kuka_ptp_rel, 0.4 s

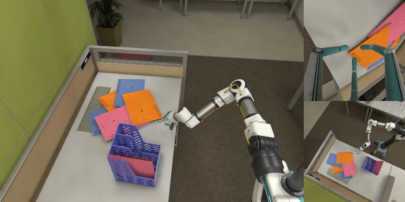R joints 15 92 -50 111 30 -49 94, 501 -660 92, 44 -42 -79, 61 -51 61, 40, tips 0 -26 200, 23 13 199, -23 14 200. Torso joints 361. Base. Camera 480 373 1452, 6 -67 -74, -100 -5 -4

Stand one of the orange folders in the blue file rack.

PTP_REL {A1 3.68, A2 -15.71, A3 1.05, A4 -13.66, A5 -17.48, A6 -6.58, A7 5.00}
GRIP(39.9)
SET_base({forward -0.1, left -0.3, turn_left 0.00})
